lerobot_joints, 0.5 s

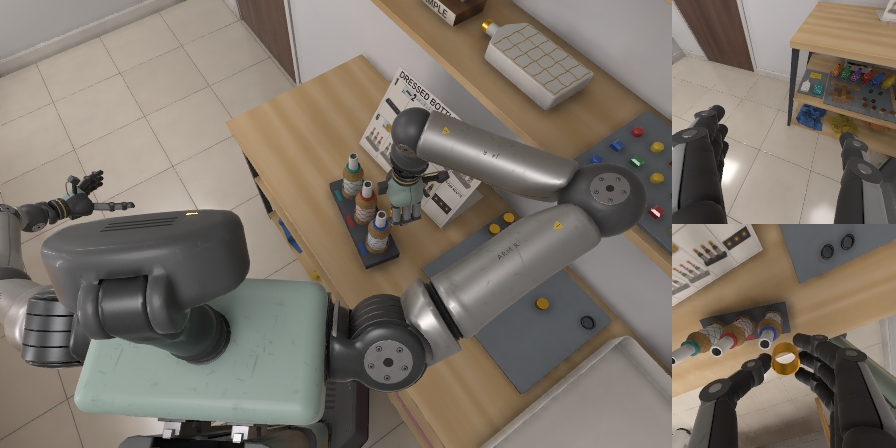R joints 129 57 -123 128 -78 16 -40, 417 -284 322, -1 0 -100, -95 -30 1, 28, tips 0 -22 144, 23 19 146, 0 24 147, -23 19 146. L joints 19 57 -13 43 -58 28 100, 565 576 92, 69 -46 -56, -58 -81 -6, 126, tips 0 76 145, 23 -74 146, 0 -73 147, -23 -74 147. Torso joints 825. Base. Camera -25 -183 1155, 43 5 -90, 5 -100 -3
{"right_j1.pos": 129.0, "right_j2.pos": 56.7, "right_j3.pos": -123.3, "right_j4.pos": 128.5, "right_j5.pos": -77.7, "right_j6.pos": 16.4, "right_j7.pos": -39.9, "right_grip.pos": 22, "right_thumb_x.pos": 0.0, "right_thumb_y.pos": -22.0, "right_thumb_z.pos": 144.4, "right_index_x.pos": 23.0, "right_index_y.pos": 18.9, "right_index_z.pos": 145.9, "right_middle_x.pos": 0.0, "right_middle_y.pos": 23.5, "right_middle_z.pos": 146.7, "right_ring_x.pos": -23.0, "right_ring_y.pos": 19.3, "right_ring_z.pos": 146.0, "left_j1.pos": 18.8, "left_j2.pos": 57.2, "left_j3.pos": -12.7, "left_j4.pos": 42.8, "left_j5.pos": -58.4, "left_j6.pos": 27.6, "left_j7.pos": 100.0, "left_grip.pos": 100, "left_thumb_x.pos": 0.0, "left_thumb_y.pos": 75.5, "left_thumb_z.pos": 145.1, "left_index_x.pos": 23.0, "left_index_y.pos": -73.9, "left_index_z.pos": 146.5, "left_middle_x.pos": 0.0, "left_middle_y.pos": -73.3, "left_middle_z.pos": 147.0, "left_ring_x.pos": -23.0, "left_ring_y.pos": -74.5, "left_ring_z.pos": 146.5, "t1.pos": 824.6, "forward.pos": 0.0, "left.pos": 0.0, "turn_left.pos": 0.0}

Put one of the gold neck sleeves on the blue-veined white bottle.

{"right_j1.pos": 126.3, "right_j2.pos": 47.3, "right_j3.pos": -123.9, "right_j4.pos": 123.7, "right_j5.pos": -71.7, "right_j6.pos": 17.1, "right_j7.pos": -35.5, "right_grip.pos": 10, "right_thumb_x.pos": 0.0, "right_thumb_y.pos": -18.0, "right_thumb_z.pos": 143.3, "right_index_x.pos": 23.0, "right_index_y.pos": 19.5, "right_index_z.pos": 146.0, "right_middle_x.pos": 0.0, "right_middle_y.pos": 17.7, "right_middle_z.pos": 145.1, "right_ring_x.pos": -23.0, "right_ring_y.pos": 19.2, "right_ring_z.pos": 146.0, "left_j1.pos": 18.3, "left_j2.pos": 57.3, "left_j3.pos": -12.1, "left_j4.pos": 43.3, "left_j5.pos": -58.4, "left_j6.pos": 27.4, "left_j7.pos": 100.2, "left_grip.pos": 100, "left_thumb_x.pos": 0.0, "left_thumb_y.pos": 75.5, "left_thumb_z.pos": 145.3, "left_index_x.pos": 23.0, "left_index_y.pos": -73.9, "left_index_z.pos": 146.8, "left_middle_x.pos": 0.0, "left_middle_y.pos": -73.3, "left_middle_z.pos": 147.2, "left_ring_x.pos": -23.0, "left_ring_y.pos": -74.1, "left_ring_z.pos": 146.7, "t1.pos": 823.8, "forward.pos": -0.1, "left.pos": 0.0, "turn_left.pos": 0.0}
